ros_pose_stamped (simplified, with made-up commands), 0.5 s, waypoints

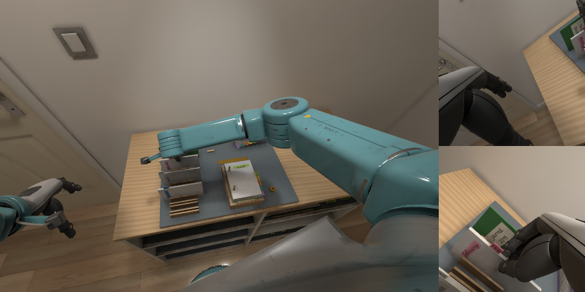R 540 -43 120, -1 0 -100, 98 -22 0, 1, tips 15 38 124, 24 55 125, 6 54 125. L 400 237 235, 0 0 -100, -100 0 0, 96, tips 15 12 123, 21 -106 124, 4 -106 125. Base. Head -23 50. Camera 118 -30 663, 59 -25 -77, -39 -92 0
right_pose: {position: {x: 0.5399, y: -0.0431, z: 0.1203}, orientation: {x: -0.780, y: -0.626, z: 0.003, w: 0.001}}
right_gripper: {position: 0.0011}
right_thumb: {thumb_x: 0.0152, thumb_y: 0.0384, thumb_z: 0.1244}
right_index: {index_x: 0.0241, index_y: 0.0546, index_z: 0.1254}
right_middle: {middle_x: 0.0065, middle_y: 0.0543, middle_z: 0.1254}
left_pose: {position: {x: 0.4003, y: 0.2367, z: 0.2355}, orientation: {x: 0.707, y: -0.707, z: -0.001, w: 0.001}}
left_gripper: {position: 0.0960}
left_thumb: {thumb_x: 0.0152, thumb_y: 0.0120, thumb_z: 0.1231}
left_index: {index_x: 0.0212, index_y: -0.1057, index_z: 0.1242}
left_middle: {middle_x: 0.0041, middle_y: -0.1062, middle_z: 0.1253}
base: {forward: 0.0000, left: 0.0000, turn_left: 0.000}
head: {pan: -0.405, tilt: 0.880}

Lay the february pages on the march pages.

right_pose: {position: {x: 0.5395, y: -0.0431, z: 0.1436}, orientation: {x: -0.780, y: -0.626, z: 0.003, w: 0.001}}
right_gripper: {position: 0.0000}
right_thumb: {thumb_x: 0.0170, thumb_y: 0.0542, thumb_z: 0.1188}
right_index: {index_x: 0.0223, index_y: 0.0483, index_z: 0.1229}
right_middle: {middle_x: 0.0055, middle_y: 0.0463, middle_z: 0.1214}
left_pose: {position: {x: 0.4002, y: 0.2368, z: 0.2355}, orientation: {x: 0.707, y: -0.707, z: -0.001, w: 0.001}}
base: {forward: -0.0001, left: 0.0000, turn_left: 0.000}
head: {pan: -0.403, tilt: 0.880}
